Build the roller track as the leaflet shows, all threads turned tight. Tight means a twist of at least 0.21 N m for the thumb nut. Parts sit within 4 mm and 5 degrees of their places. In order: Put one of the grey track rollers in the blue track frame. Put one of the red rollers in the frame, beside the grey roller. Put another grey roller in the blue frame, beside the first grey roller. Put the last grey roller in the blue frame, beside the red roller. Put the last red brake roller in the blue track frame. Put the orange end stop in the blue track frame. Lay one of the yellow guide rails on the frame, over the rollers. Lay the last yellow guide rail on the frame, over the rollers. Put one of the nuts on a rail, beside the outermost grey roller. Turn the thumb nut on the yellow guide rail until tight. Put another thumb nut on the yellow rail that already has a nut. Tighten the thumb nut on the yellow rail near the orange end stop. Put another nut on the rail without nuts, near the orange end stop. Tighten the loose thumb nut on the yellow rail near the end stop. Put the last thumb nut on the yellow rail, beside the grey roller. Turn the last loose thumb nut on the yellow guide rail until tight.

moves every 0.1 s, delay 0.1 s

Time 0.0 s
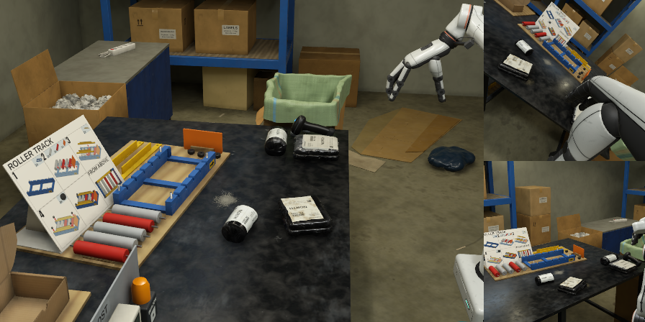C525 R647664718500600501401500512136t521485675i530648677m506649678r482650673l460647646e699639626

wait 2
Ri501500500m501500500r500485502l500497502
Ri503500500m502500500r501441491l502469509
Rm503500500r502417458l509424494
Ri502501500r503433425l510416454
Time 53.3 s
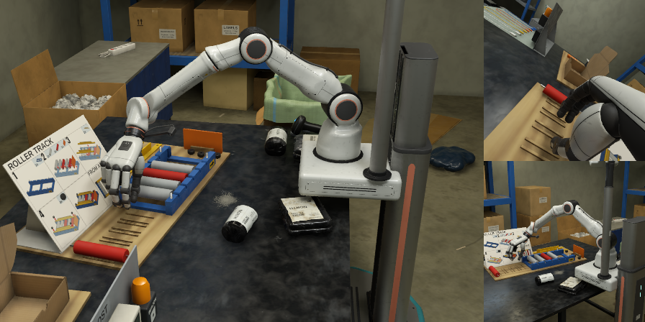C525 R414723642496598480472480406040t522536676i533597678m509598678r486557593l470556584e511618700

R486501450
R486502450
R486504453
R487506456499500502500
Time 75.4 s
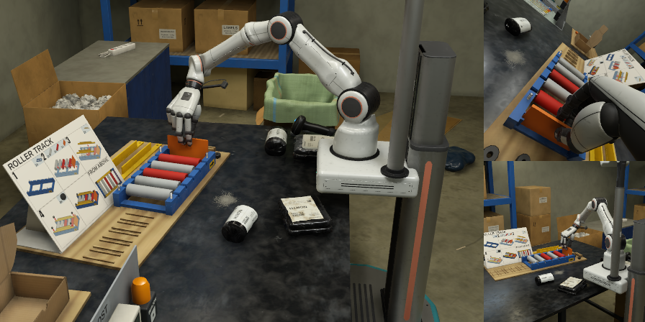C525 R449723763493600495466493406001t521555676i534576678m509577678r485560580l469559572e539614751

hold
R501500500t502515495i498493498m500491496
Rt501506498i499497499m500496498
Rt500499500i500501500m500501500
Rt500499500
Rt500499500i500502500m500502500
Rt500498500i500502500m500502500
Rt500496500i500505500m500505500r500500501l500500501
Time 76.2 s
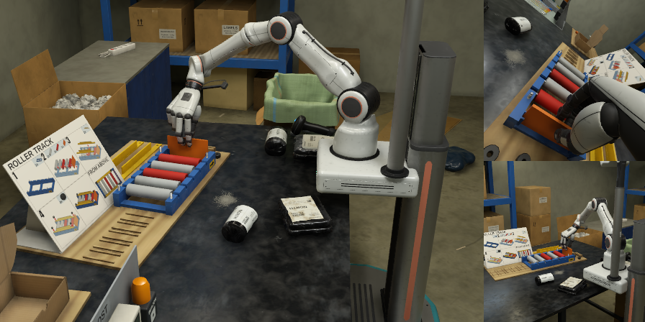C525 R449723764493600495466493406005t520553676i534578678m508580678r486561579l469559572e539614752

Rt501496500i500505500r500499502l500499502
Rt501498500i500504500r500497509l501497507
Rr500498506l501498505
Rl501498507
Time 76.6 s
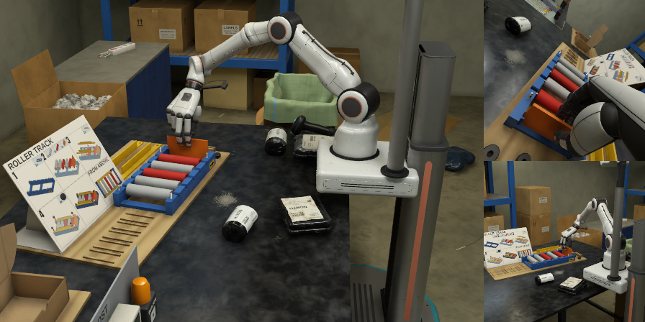C525 R449723764493600495466493406014t521549676i534584678m508584678r486558585l469557577e539614752

Rr500498505l501499506
hold
R500494499r500499504
R500487499r500500503
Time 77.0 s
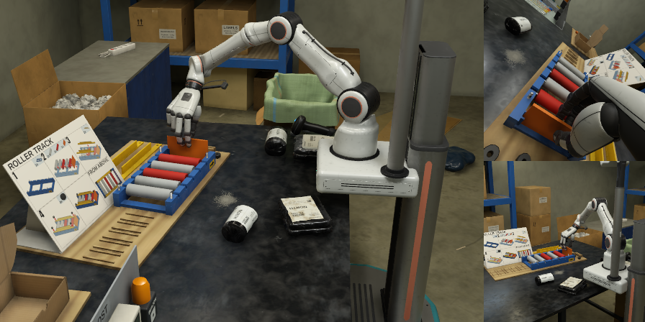C525 R449723763493600495466493406014t521549676i534584678m508584678r486556591l470556584e539614752

R497476500500501499500r500501502l500500501
R492467501499504498500
R481468501499512497500
R472478502499520496500
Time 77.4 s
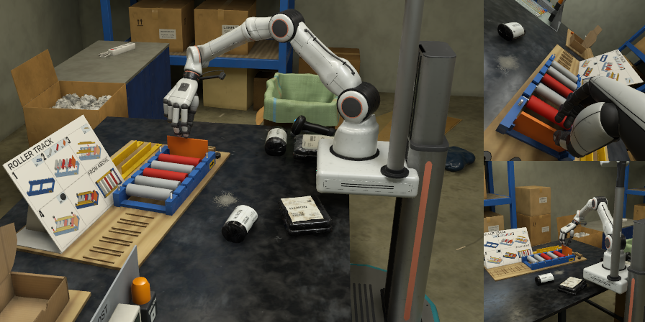C525 R446712764495600495461493408014t521549676i534584678m508584678r486557593l469556585e540612750

R466491502499525496500
R464499502499528497500
R464506502500529498500
R465510502501529499500
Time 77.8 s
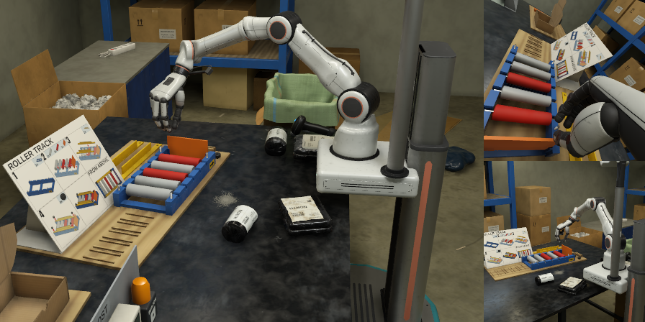C525 R432709765500600494430496429014t521549676i534584678m508584678r486557593l469556585e538613749

R465512502502529500500
R465512502503529500500
R466511502503529501500
R468511502504528502500
